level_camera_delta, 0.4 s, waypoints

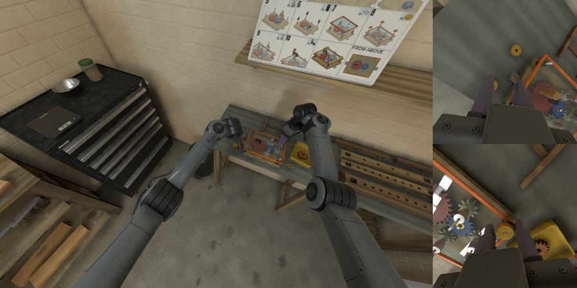R 375 641 455, 0 100 0, 89 0 46, 35. L 113 622 466, 22 86 45, 97 -26 2, 35. Base. Head 0 56. Camera 707, 0 83 56, 100 0 0

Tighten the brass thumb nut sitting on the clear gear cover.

R500500500500390501500 L500500500 B500500500
